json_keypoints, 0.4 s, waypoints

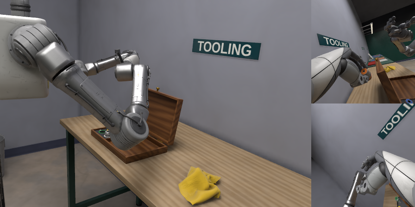R 511 131 430, -12 99 5, 96 10 24, 57, tips 13 14 134, 25 87 136, 7 88 136, -10 44 71. L 695 243 276, -13 -73 -67, -37 66 -65, 19, tips 15 -32 134, 27 -67 135, 7 -66 135, -11 -47 60. Base. Camera 22 -1076 534, 48 84 -26, 87 -49 7
{"right": {"points": [524.8, 12.3, 424.3, 473.5, 127.4, 421.0, 548.0, 135.3, 439.8], "thumb": [12.6, 14.2, 134.0], "index": [25.4, 87.4, 135.7], "middle": [6.5, 87.9, 135.5], "ring": [-10.3, 44.0, 71.2]}, "left": {"points": [710.2, 330.8, 355.7, 687.4, 255.4, 263.1, 701.7, 229.9, 288.4], "thumb": [15.5, -31.8, 133.9], "index": [26.5, -67.0, 135.4], "middle": [6.5, -66.4, 135.2], "ring": [-10.9, -46.9, 60.2]}, "base": [0.0, 0.0, 0.000]}

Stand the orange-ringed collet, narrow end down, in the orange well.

{"right": {"points": [523.2, 13.3, 421.2, 473.0, 128.9, 422.8, 547.8, 135.3, 441.2], "thumb": [12.5, 14.4, 134.0], "index": [25.4, 87.5, 135.7], "middle": [6.5, 87.3, 135.5], "ring": [-10.3, 44.0, 71.3]}, "left": {"points": [585.8, 351.2, 416.8, 573.7, 237.8, 377.5, 582.9, 232.0, 398.5], "thumb": [16.5, -54.8, 125.9], "index": [24.1, -55.1, 131.4], "middle": [6.2, -55.8, 130.6], "ring": [-10.9, -46.2, 60.4]}}
